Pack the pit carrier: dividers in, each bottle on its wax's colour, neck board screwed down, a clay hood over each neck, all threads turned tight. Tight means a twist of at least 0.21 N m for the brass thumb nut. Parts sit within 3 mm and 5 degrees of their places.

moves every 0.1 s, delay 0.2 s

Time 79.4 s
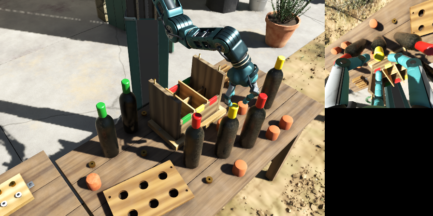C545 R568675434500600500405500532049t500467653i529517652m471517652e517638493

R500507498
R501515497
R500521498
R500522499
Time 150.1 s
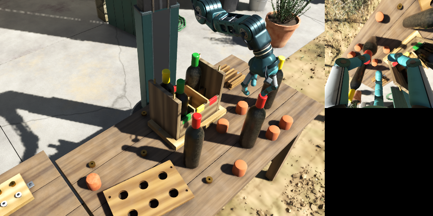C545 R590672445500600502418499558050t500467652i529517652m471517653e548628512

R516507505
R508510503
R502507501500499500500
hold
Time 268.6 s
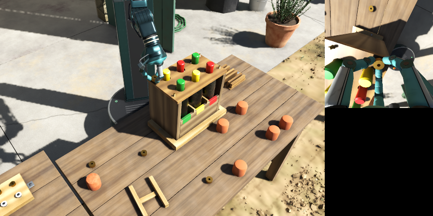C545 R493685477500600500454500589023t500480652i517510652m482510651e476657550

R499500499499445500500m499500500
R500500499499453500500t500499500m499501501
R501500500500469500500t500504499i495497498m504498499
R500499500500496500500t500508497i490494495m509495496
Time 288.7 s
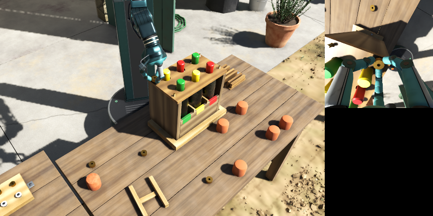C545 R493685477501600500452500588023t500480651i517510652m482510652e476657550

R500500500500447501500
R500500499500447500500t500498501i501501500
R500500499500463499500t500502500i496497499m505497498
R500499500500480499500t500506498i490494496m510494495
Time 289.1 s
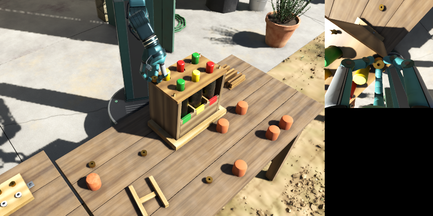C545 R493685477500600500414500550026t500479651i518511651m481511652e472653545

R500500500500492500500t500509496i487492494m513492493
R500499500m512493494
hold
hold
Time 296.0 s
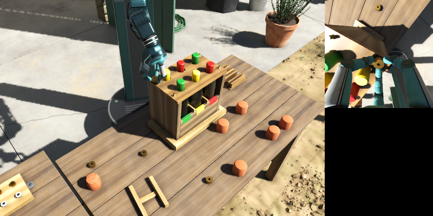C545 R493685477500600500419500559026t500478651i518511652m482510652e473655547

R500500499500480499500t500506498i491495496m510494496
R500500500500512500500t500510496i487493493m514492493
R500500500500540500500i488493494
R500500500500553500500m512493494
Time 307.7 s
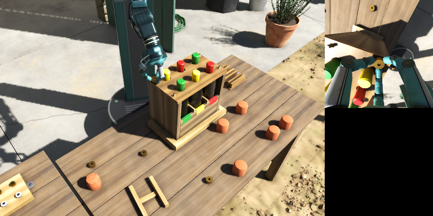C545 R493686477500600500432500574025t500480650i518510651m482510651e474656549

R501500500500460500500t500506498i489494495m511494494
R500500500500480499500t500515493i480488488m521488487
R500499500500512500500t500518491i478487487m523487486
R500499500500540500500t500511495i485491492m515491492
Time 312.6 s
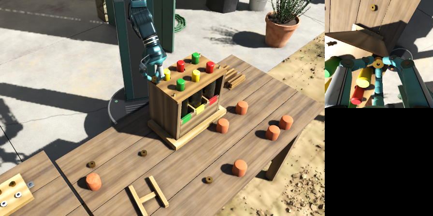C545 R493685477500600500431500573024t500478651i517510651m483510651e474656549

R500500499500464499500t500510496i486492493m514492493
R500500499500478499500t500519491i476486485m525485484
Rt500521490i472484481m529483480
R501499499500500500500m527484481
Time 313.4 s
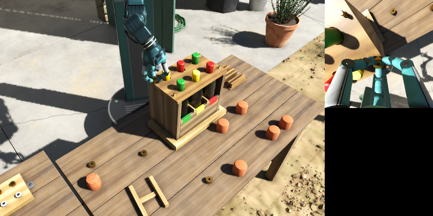C545 R493686477500600501412500547020t500481650i516509650m485509651e472653546

R499500499499527500500
R498500499500511500500
R499500500500503500500t500518490i471483479
Ri472484480
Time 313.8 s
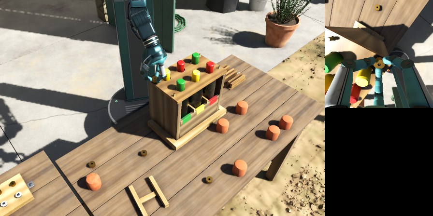C545 R493685477500600500436500577020t500482650i516509651m484509651e474657549

hold
hold
hold
R500500501500513500500
R500500501500522500500
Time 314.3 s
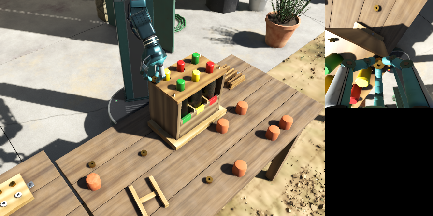C545 R493686477500600500436501577020t500482650i516509651m484509651e474657549

R500500501500517500500t500517491i473485481m529485481
R501500501500508500500
Rt500518490i474486482m529484480
Ri474486482m528485481
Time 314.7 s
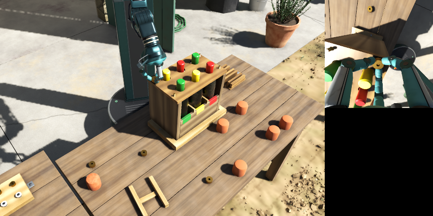C545 R492685477500600500453500588020t500480650i515508650m484509651e476658551

Rt500515493i480489488m521489487
Rt500506498i493496497m508496497
Rt500499500i501500500m499500500
Rm499501500
Rt500499500i501501500m499501500
hold
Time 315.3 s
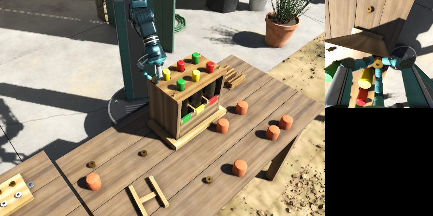C545 R492685477500600500454500589023t500478651i516509651m483510651e476658551

R501500499m500500499
R501496499500497500500i499499499
R500492500500494500500t500501500
R500486500500491500500
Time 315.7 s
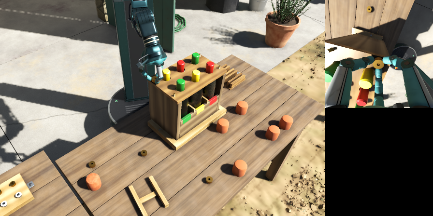C545 R493685477500600500454500589025t500478651i518510651m482510651e476658551

R500481500500489500500
R500477500500488500500t500499501i502501501m498501501
R499476500500489500500t500496501i506503501m495503501
R499478500500491500500t500492501i509505502m492504502
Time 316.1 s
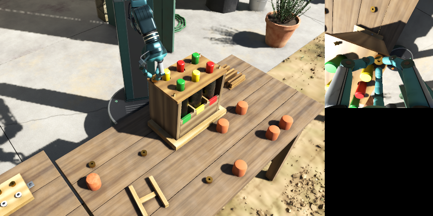C545 R493679477500600500442501582024t500479651i516510650m482510651e475654547

R500484500500494500500
R500491500t500495501i505503501
R500497500501499500500m498501500
hold
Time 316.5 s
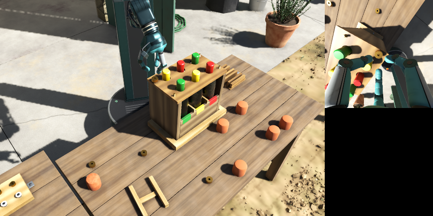C545 R493671477500600499433501574040t500471652i524514652m476514652e475651544

hold
hold
hold
hold
R501501500
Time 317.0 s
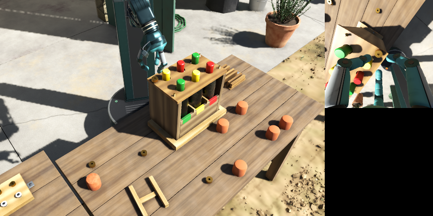C545 R493670477500600500433500574043t500470653i526515652m474515652e475651544

hold
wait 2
B503500496
B512500485
B526499468
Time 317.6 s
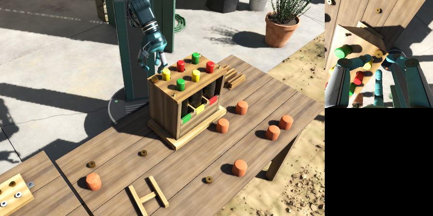C545 R493671477500600500433500574043t500470653i526515652m474515652e475651543

R499502496 B539498452
R498504493 B549497440
B556497433
R498501498 B559496430
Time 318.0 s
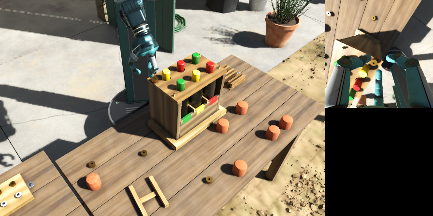C545 R479670463500600500441500581043t500470653i526515652m474515652e466651528

B557496430
B552497436
B545498446
B535498458
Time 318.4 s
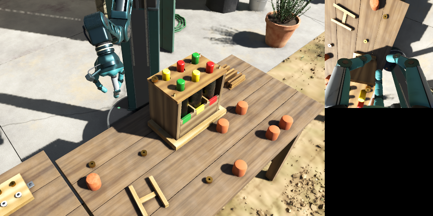C545 R447671438500600500459500591043t500470653i526515652m474515652e448651506

B522499472
R502498503 B510499491
R503497504 B508500508
B518500521
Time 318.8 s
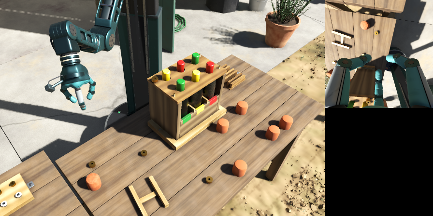C545 R428672428501600501469500595043t500470653i526515652m474515652e440651497

B532500533
R501504493 B544501544
B554502556
B561503563
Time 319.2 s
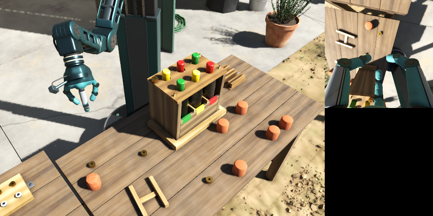C545 R437670420500600499463501593043t500470653i526515652m474515652e445651484

R502500499 B564504566
B565504567
B563504564
B558503558
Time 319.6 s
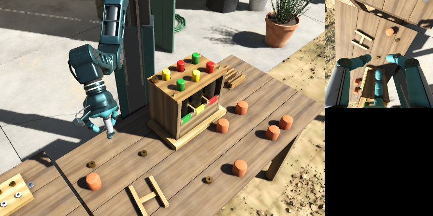C545 R463671390500600500447500585043t500470653i526515652m474515652e460651455

B550503551
B540502541
B529501528
R499497505 B516501514
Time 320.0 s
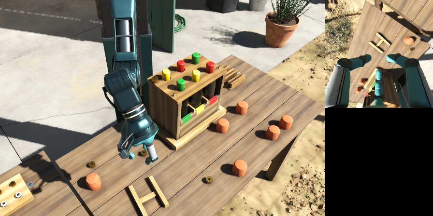C545 R491671368500600501434500575043t500470653i526515652m474515652e476651434

R497498504
hold
hold
hold
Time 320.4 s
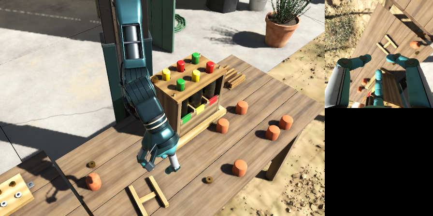C545 R499671364500600500431500572043t500470653i526515652m474515652e478651431

hold
hold
hold
hold
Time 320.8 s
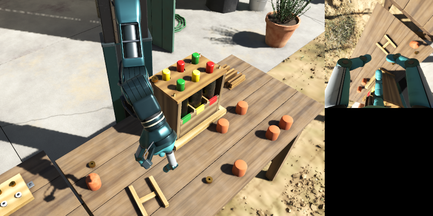C545 R498671364500600500431500572043t500470653i526515652m474515652e478651431

hold
R500499500
R501501500
R506507503
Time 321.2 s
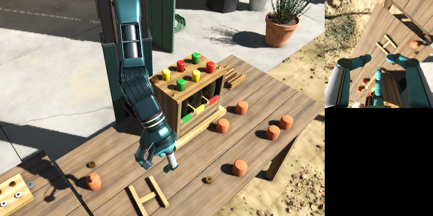C545 R498671365500600500431500572043t500470653i526515652m474515652e478651431

R511515507500499500500
R518523512
R523531516500498499500
R528536518499498499500
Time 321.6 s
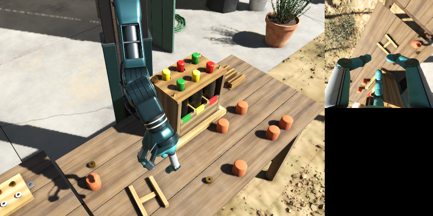C545 R501675366500600500430500572043t500470653i526515652m474515652e480654435

R529539518499498499500
R528540518500497500500
R528540517501497500500
R528540517501497500500
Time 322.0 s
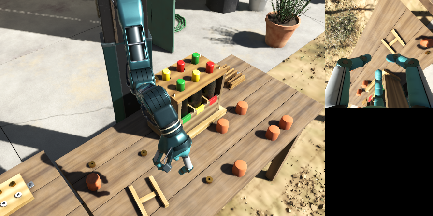C545 R513690374501600500428501570043t500470653i526515652m474515652e484662445

R527540518500497500500
R527540519500497500500
R527540519500497500500
R528539520500496500500
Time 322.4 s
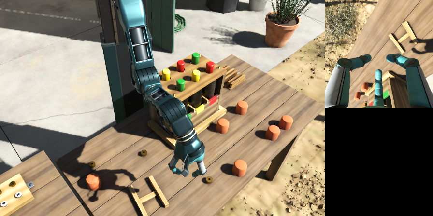C545 R525707381500600501425500566043t500470653i526515652m474515652e487667453

R528538520499496500500
R529538520499495500500
R529537520500495500500
R528535519500495500500
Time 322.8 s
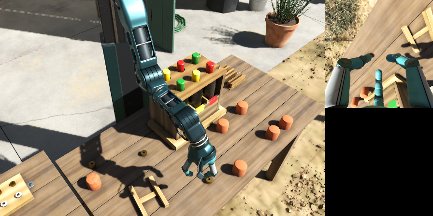C545 R536724389500600500422499562043t500470653i526515652m474515652e491668458

R524532516499496499500
R516525511499497499500
R508518506
R503509502
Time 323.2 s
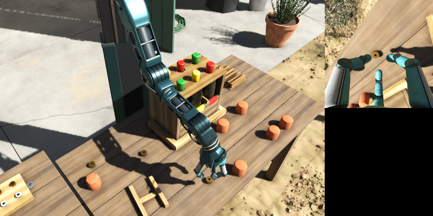C545 R547739397499600500418499557043t500470653i526515652m474515652e495668459

hold
hold
hold
R500508500
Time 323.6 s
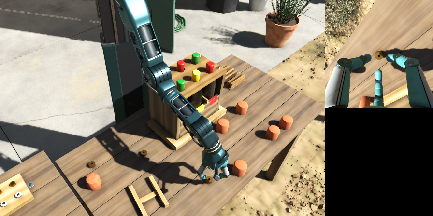C545 R549742398500600500417500556043t500470653i526515652m474515652e496667459

R500516500
R500522500
R500523500t500504500i498499500m502499500
R500521500t500504499i497498499m503498499
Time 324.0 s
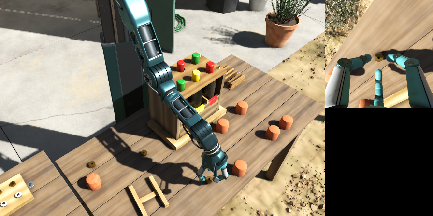C545 R549748398500600500417500556043t500470653i526515652m474515652e497666457

R500515500t500509497i489494496m510494496
R500508500t500502500i499499500m501500500
Rt500505498i494497498m505497498
Rt500497501i504502502m497502502
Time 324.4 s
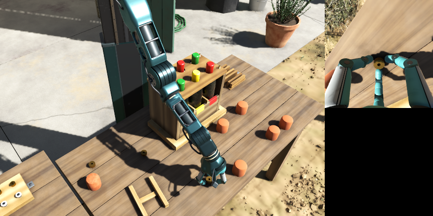C545 R549755398500600500417500556028t500477651i519511650m481511650e500662453

Rt500501501i500500502m499500502
Rt500501502i499500502m501500502
Rt500503501i497498501
Rt500504500i496497500m504498500
Rt500503499i497498499m503498499
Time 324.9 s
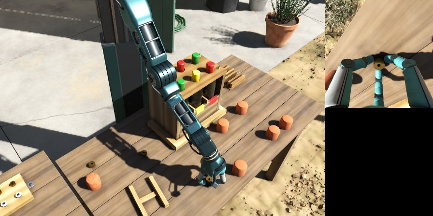C545 R549755398500600500417500556028t500478653i520511653m480512653e500662453

Rt500508497i490494496m509495496
R500499500t500511495i486492492m514492493
R500493500i487492493
R500486500i488493494m512493494
R500479500t500508496i489494494
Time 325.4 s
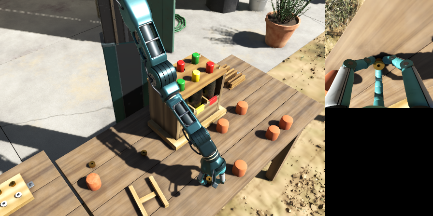C545 R549754398500600500417500556021t500482652i516509652m483510652e500663454

R500474500
R499477500
R499484500
R500492500t500509496i488493494m513492493
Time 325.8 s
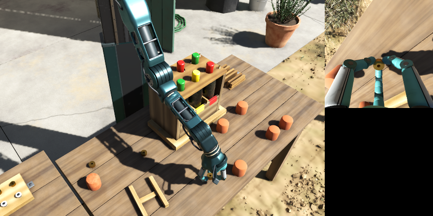C545 R549745398500600500417500556021t500482651i516509652m482510652e496667458

hold
hold
hold
R500490500
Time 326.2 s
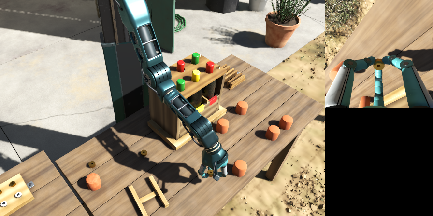C545 R548742398500600500417500556021t500482651i516509652m483510652e496667459

R501479499500499500500
R505468498501496501500
R510461496501493502500
R519460493502489502500
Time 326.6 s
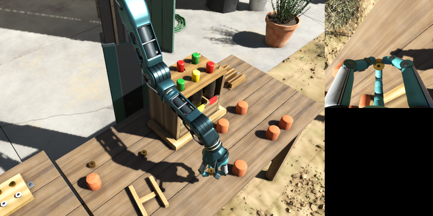C545 R549737398500600500417500555021t500482651i516509652m483510652e495668459

R525464490503485502500
R528466489503482501500
R528467490502481499500
R526465492502482498500
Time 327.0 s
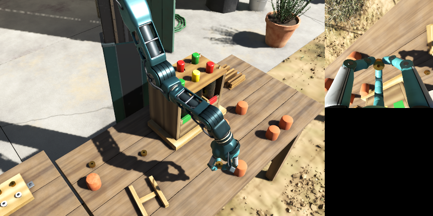C545 R557720394497600502408496539021t500482651i516509652m483510652e503659451

R523462493501482498500
R520458494501482497500
R517455496501483496500
R511454498500484497500
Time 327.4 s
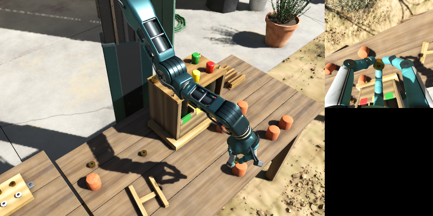C545 R568705391498600504401498513021t500482651i516509652m483510652e511648442

R506456500499485497500
R502466501499488498500
R500477500499492499500
R499489500
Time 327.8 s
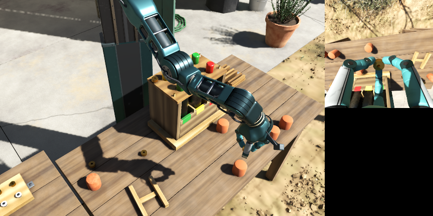C545 R572687390502600503401503490021t500482651i516509652m483510652e513641438

hold
Rt500510496i487494494m514491493
hold
B499500501
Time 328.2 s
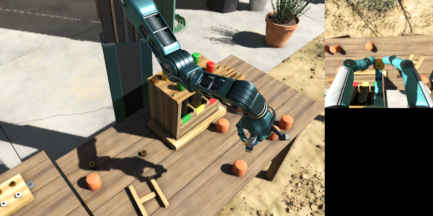C545 R572683390502600502401503485021t500482651i516509652m483510652e514640437

B494500508
Rt500509496i488494494m513492493 B485500523
R500499502 B474499543
R501497505i489495495m512492494 B465498563
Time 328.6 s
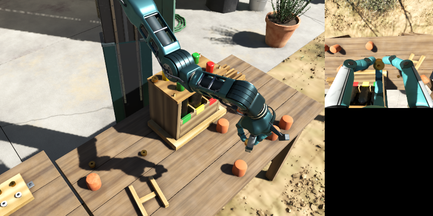C545 R573683393502600503401503484021t500482652i516509652m483510652e514640440

B458496575
R501498505499499500500 B454496581
B452495582
Rt500508497i489495495m512493494 B452495579
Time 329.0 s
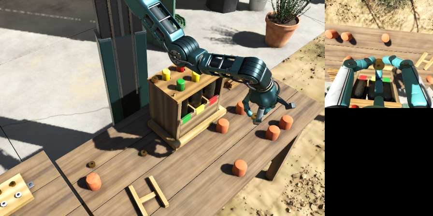C545 R588683432502600503406503466021t500482652i516509652m483510652e521640466

Ri489495495 B456495573
Ri489495495 B462496561
Ri490495495m511493494 B471496546
R500501497i490496496m511493495 B481497529
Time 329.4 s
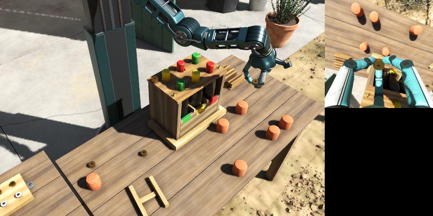C545 R596682477501600503415503447021t500482652i516509652m483510652e524640497

R500501495t500507497i490496496m510493495 B491498509
R500502494501501500500i491496496 B490498488
Ri491496496m510494495 B480498468
R498499499i491496496m509494495 B468499452
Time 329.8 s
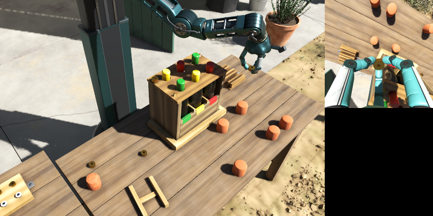C545 R596683487501600503417502444022t500482652i517510652m483510652e522640505

Ri491496496m509494495 B463500443
R495495504t500506497i491497496m509494495 B466500449
Ri491497496m509494495 B478499465
R504503497t500507497i491496496m510494495
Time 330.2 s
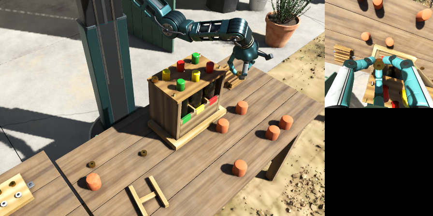C545 R577682480502600503411503455022t500482652i517510652m483510652e507640506

R507505495t500508497i490496496m511493495
Rt500509496i489495495m512492494
Ri489495495m512492494
Rt500508496i489495495m511493494
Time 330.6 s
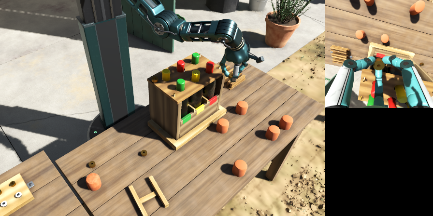C545 R574683476501600503409503458021t500482652i516510652m483510652e505640506

Ri489496495
Ri489496495
Ri489495495
Ri488495494m512492494
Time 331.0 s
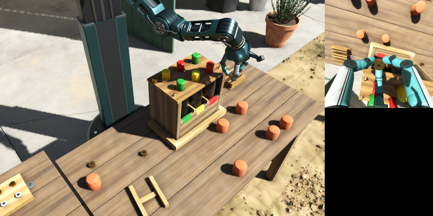C545 R574682478502600503409503458021t500482652i516510652m483510651e505640506

Rt500509496i488495494m512492494
R499498502i488495494m512492494 B500500500
R497494506500497500500i488495494
R496491511500494500500i488495494m513492493
